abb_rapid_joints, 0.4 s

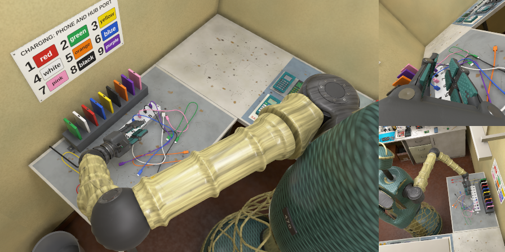R joints 90 -22 -43 94 -4 -63 11, 510 -503 140, -74 -62 -24, -22 56 -80, 28. Torso joints 809. Camera 506 108 1117, -17 -51 -84, -98 20 7
MoveAbsJ [89.7,-21.8,-43.3,94.5,-3.6,-62.9,11.0], vmax, fine, tool0;
g_MoveTo 28.0;
Set_torso [809.1];

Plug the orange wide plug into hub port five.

MoveAbsJ [99.9,-13.0,-26.5,100.3,-19.8,-59.1,54.1], vmax, fine, tool0;
Set_torso [806.4];
